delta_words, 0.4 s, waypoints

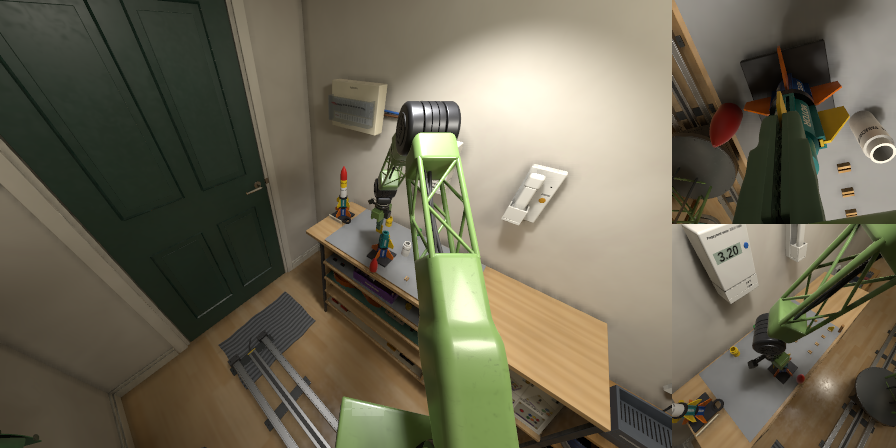R 221 748 881, 0 100 0, 67 0 74, 2. Base. Camera 931, 0 63 78, 100 0 0

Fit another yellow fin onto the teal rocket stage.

R down 10 tipaway 0 close 2
